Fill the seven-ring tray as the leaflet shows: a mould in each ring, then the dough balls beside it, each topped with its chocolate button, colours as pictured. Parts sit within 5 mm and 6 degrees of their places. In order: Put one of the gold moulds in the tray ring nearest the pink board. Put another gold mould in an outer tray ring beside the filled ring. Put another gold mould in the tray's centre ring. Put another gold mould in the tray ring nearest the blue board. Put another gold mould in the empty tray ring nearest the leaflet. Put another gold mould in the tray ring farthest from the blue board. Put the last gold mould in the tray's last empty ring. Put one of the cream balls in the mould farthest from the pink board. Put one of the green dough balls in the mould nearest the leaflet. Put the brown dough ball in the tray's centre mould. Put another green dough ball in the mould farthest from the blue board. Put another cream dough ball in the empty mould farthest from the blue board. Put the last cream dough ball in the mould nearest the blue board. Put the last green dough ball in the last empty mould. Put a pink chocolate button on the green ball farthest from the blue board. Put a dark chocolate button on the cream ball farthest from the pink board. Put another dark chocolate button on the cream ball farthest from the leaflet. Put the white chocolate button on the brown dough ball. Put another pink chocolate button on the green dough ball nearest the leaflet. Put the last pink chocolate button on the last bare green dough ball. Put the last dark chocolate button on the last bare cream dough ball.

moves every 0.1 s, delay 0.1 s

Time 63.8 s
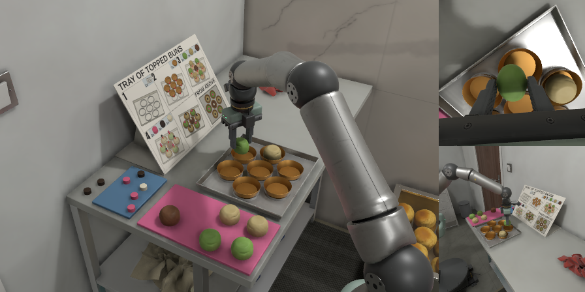C536 R521698528500600500586500551044e550606450

R502506501
hold
R500500500
hold
hold
hold
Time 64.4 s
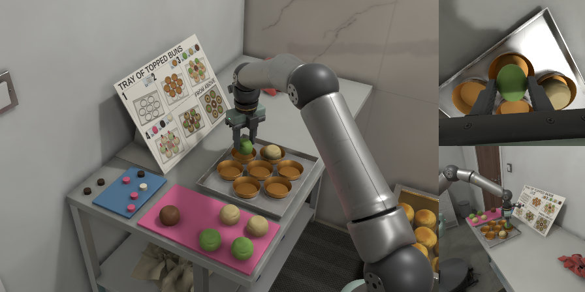C536 R522700529500600500586500551044e550607450

R499505500
R499510500
R499512500
R500510500
R500507500
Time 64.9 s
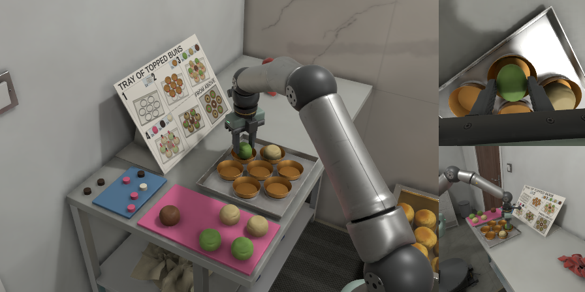C536 R521705529500600500586500551044e549609452

R500504500
R500502500
R500501500500500500529
hold
hold
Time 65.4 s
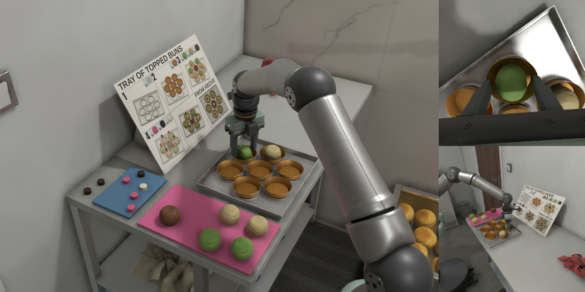C536 R521706529500600500586500551073e549609452

hold
R500499500
R500493499
R498486497
R490481486
R480481474
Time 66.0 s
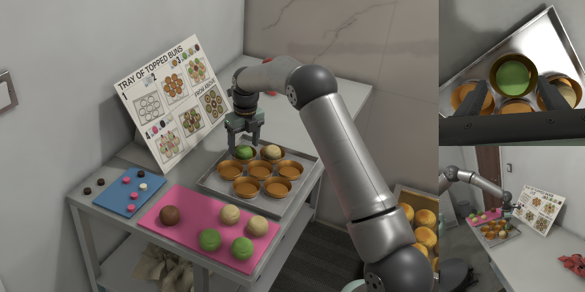C536 R520701527500600500586500551073e549606449

R473488465
R471496462
R470500460
R469500459
R469500459
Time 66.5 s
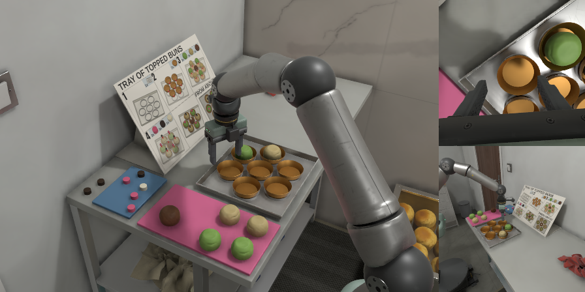C536 R504698505500600500586500551073e543596436

R469500460
R469500460
R469500460
R469499459
R469500460
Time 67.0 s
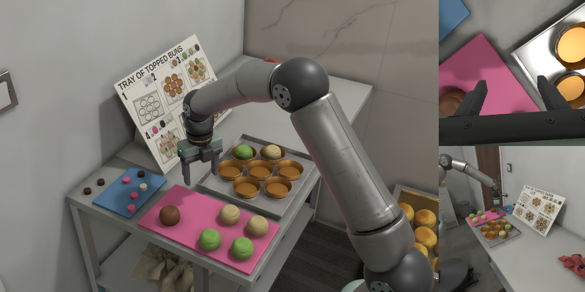C536 R485698481500600500586500551073e537592424

R470500460
R471500462
R475500467
R480500473
R487502483
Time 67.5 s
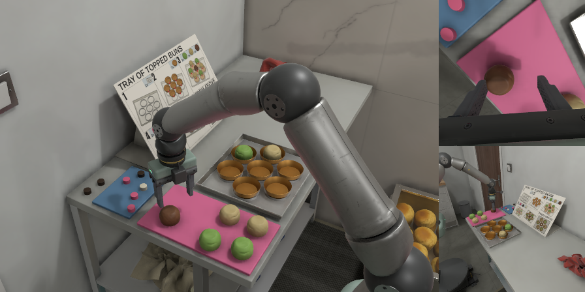C536 R473698464500600500586500551073e532591415

R493503491
R498503497
R499501498
hold
hold
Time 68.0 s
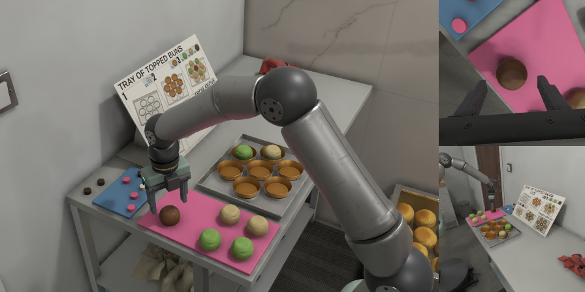C536 R471699461500600500586500551073e531591414

R500508501
R500516501
R500518501
R500513500
R500508500
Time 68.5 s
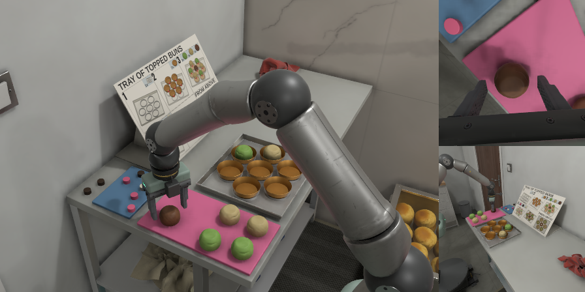C536 R471706461500600500586500551073e528594416

R500504500
hold
hold
R500500500500500500469
hold
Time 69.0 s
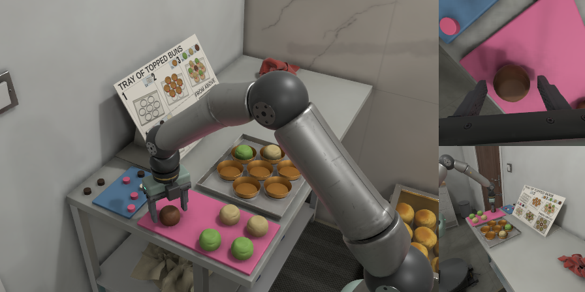C536 R471706461500600500586500551059e528594416

hold
hold
R500498500
R501491501
R505484504
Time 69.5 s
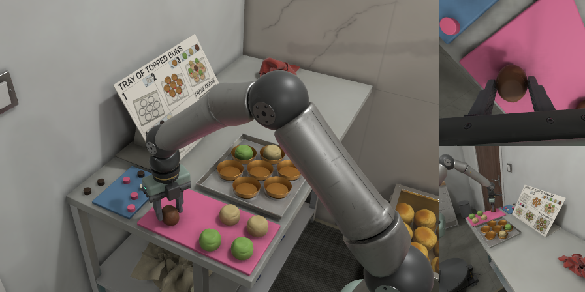C536 R471705461500600500586500551045e529593416

R518480514500500500496
R531481524
R539486530
R541494531
R542498533
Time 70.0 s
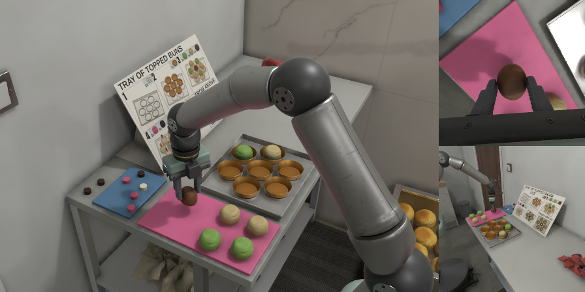C536 R490697476500600500586500551043e539588419

R543499533
R543500532
R543500533
R542500533
R542500533
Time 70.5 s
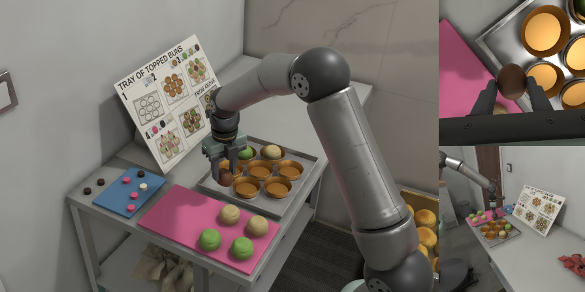C536 R511697493500600500586500551043e548588427

R542500533
R542500532
R536502528
R528504521
R517507513
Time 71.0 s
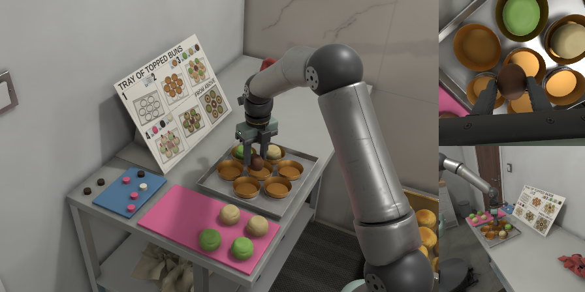C536 R532698510500600500586500551043e555591436

R507509505
R501507501
hold
hold
hold
R500504500
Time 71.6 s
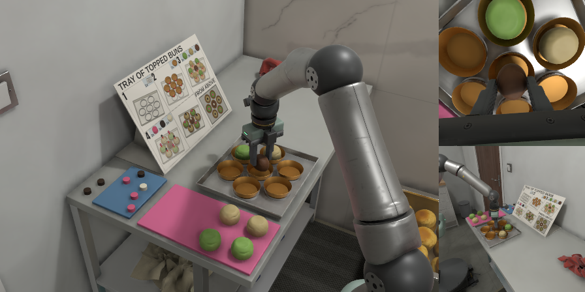C536 R533700510500600500586500551043e556592438

R499509501
R499512501
R500511500
R500507500
R500504500
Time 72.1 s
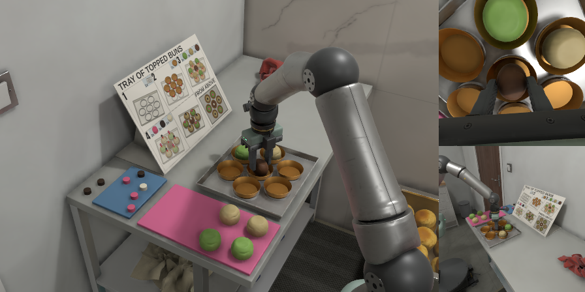C536 R533705510500600500586500551043e555594440

hold
R500503500500500500530
hold
R500503500
hold
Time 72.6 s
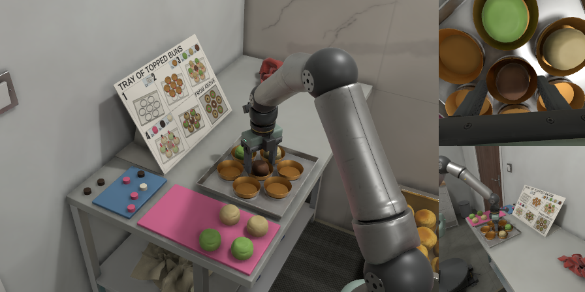C536 R533706510500600500586500551073e554594440

R500498500
R500491500
R499484496
R496481481
R492483465
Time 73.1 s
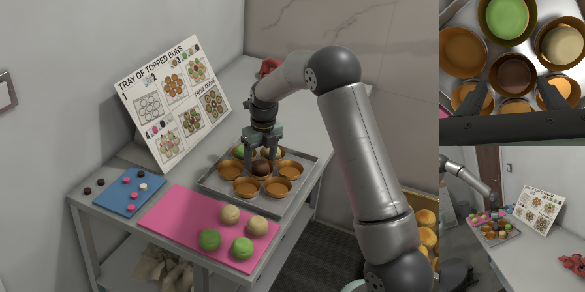C536 R532701507500600500586500551073e555590436

R490489454
R489496449
R489500448
R489500448
R489500449
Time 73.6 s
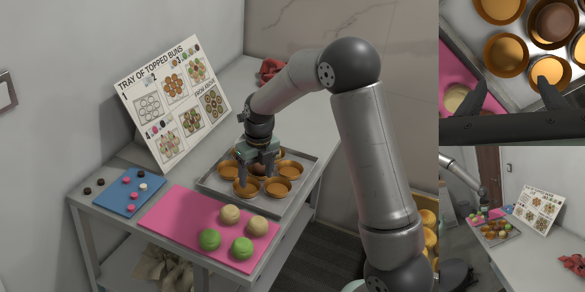C536 R526698480500600501586499551073e557580418

R489500448
R489500448
R489500449
R489500449
R489500450
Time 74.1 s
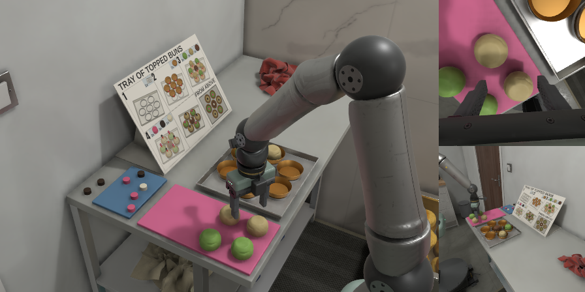C536 R520698448500600501586499551073e561573403

R491500456
R493500465
R495501477
R497503487
hold
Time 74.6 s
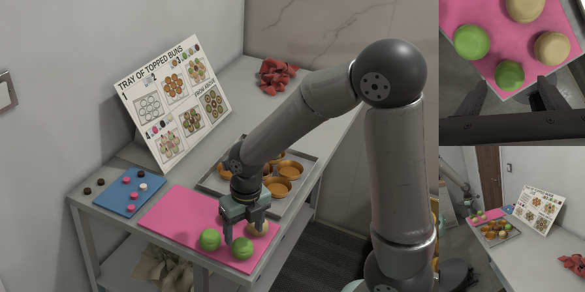C536 R517698434500600501586499551073e563571396

R499501499
hold
hold
R500508500
R500516500
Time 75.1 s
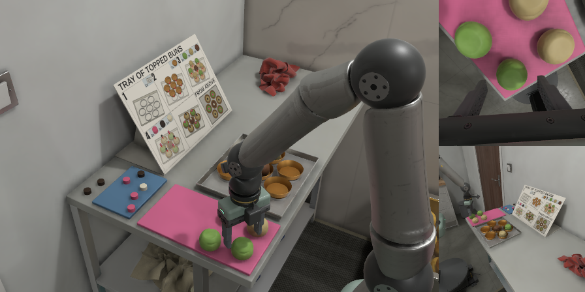C536 R517701434500600500586500551073e562572397

R500518500
R500514500
R500508500
R500504500
hold
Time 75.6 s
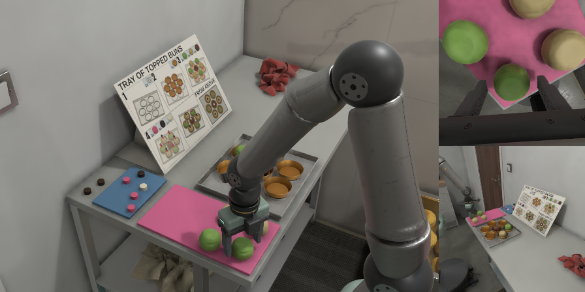C536 R517706434500600500586500551073e557574400

hold
R500499500500500501469
hold
hold
hold
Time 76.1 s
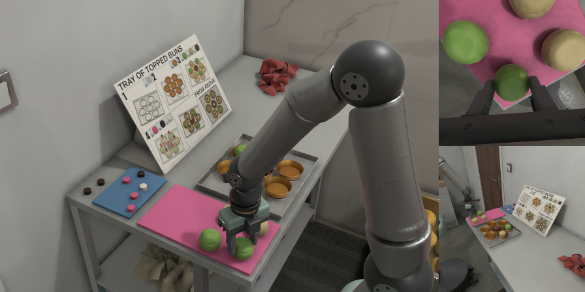C536 R517706434500600500586500551048e558574400

R500499500
R500491500
R501481502
R506470511
R511465522
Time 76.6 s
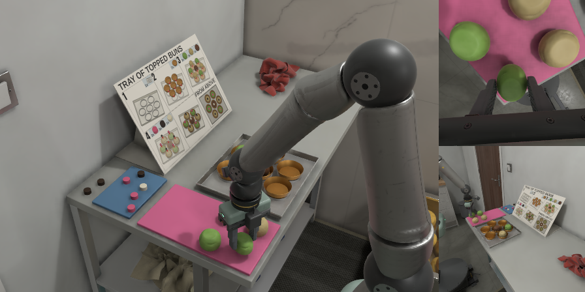C536 R518698436499600500586500551044e563571397

R518474535
R522488544
R524497549
R525500549
R526500550
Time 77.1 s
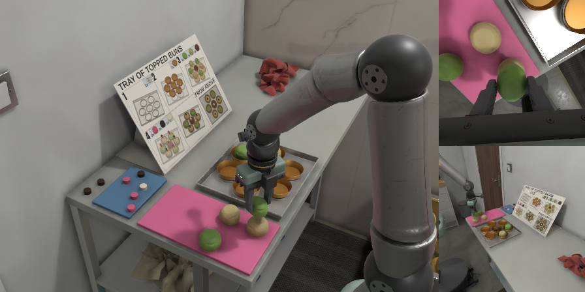C536 R530691459499600500586501551044e566572402

R526500550
R525500549
R525500549
R525500549
R525500549
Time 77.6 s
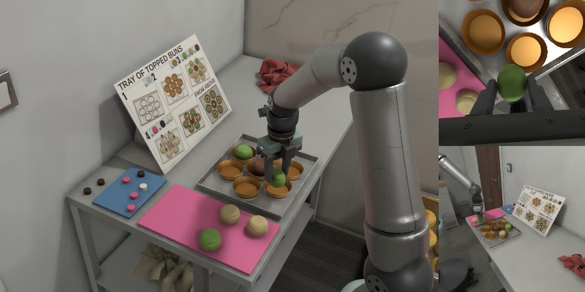C536 R543691487499600500586501551044e564578418

R525501549
R524503547
R519513538
R513521526
R506520513
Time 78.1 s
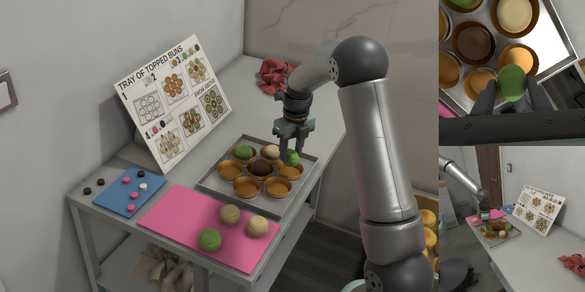C536 R555698510500600500586501551044e564587435

R502514504
R500507500
hold
hold
hold
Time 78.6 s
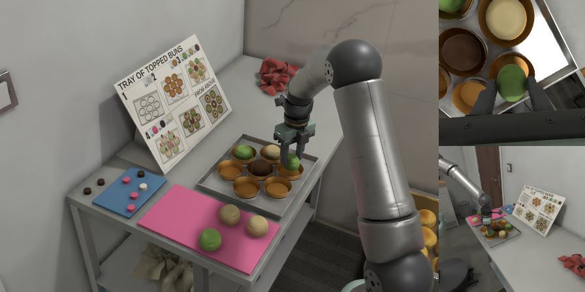C536 R555700510499600500586500551044e563589437

R500505500
R500510500
R500512500
R500510500
R499507500
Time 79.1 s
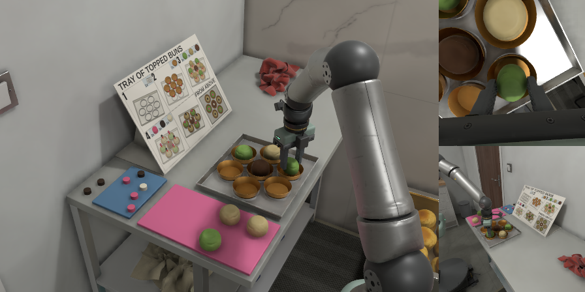C536 R555705510500600500586500551044e563591439

R499504500
R500502500
R500501500500500500529
hold
hold
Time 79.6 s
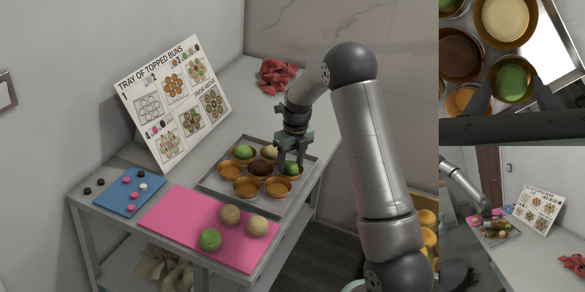C536 R555706510500600500586500551073e562591440

hold
R500499500
R500492500
R499485497
R492481484
R485482469
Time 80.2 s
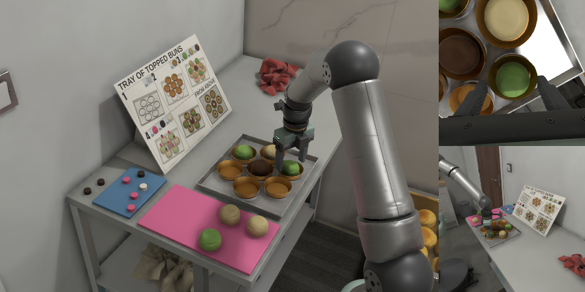C536 R554702509499600500586500551073e563588435

R480488459
R479496455
R478500453
R477500453
R477499453
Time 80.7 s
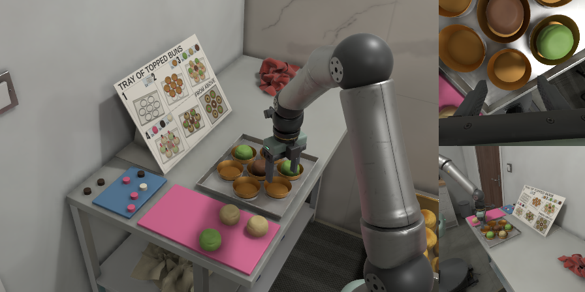C536 R543698485500600501586500551073e562578418

R478500454
R478500454
R478500455
R481500461
R485500469
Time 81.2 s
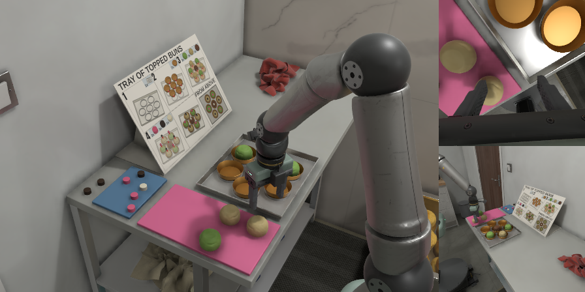C536 R530698458500600501586500551073e563573405

R490502480
R495503489
R498502496
hold
hold
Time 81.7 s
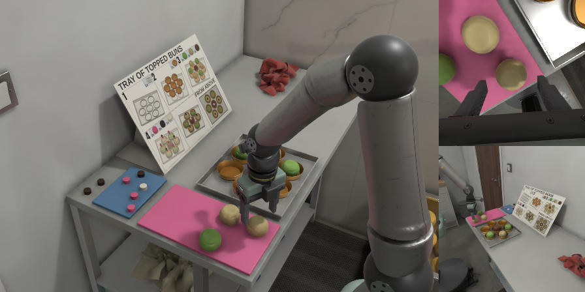C536 R527699452500600500586500551073e563573403

hold
R500508500
R499516500
R499518500
R500514500
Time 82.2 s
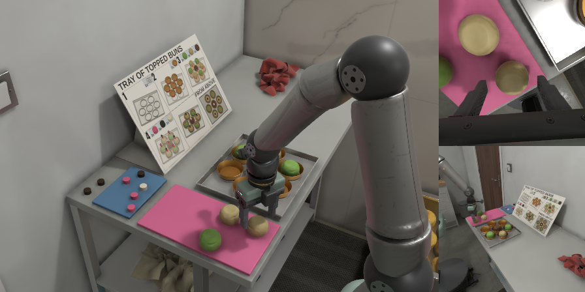C536 R527704452500600500586500551073e560574406

R500508500
R500504500
R500501500
hold
R500500500500500500470
